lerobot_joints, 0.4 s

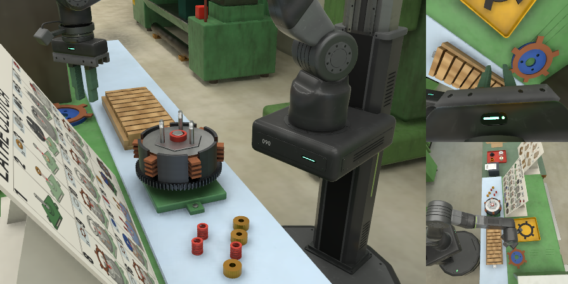R joints 23 41 72 0 68 -43, 544 -278 83, -2 1 -100, 34 -94 -2, 25. Torso joints 390. Base. Camera 1024 593 429, -64 -64 -43, -71 70 0
{"j1.pos": 23.2, "j2.pos": 41.3, "j3.pos": 72.1, "j4.pos": 0.3, "j5.pos": 67.6, "j6.pos": -43.0, "grip.pos": 23, "t1.pos": 390.4, "forward.pos": 0.0, "left.pos": 0.0, "turn_left.pos": 0.0}

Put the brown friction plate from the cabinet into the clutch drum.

{"j1.pos": 28.1, "j2.pos": 47.2, "j3.pos": 68.3, "j4.pos": 0.1, "j5.pos": 64.4, "j6.pos": -39.6, "grip.pos": 23, "t1.pos": 390.5, "forward.pos": 0.1, "left.pos": 0.0, "turn_left.pos": 0.0}
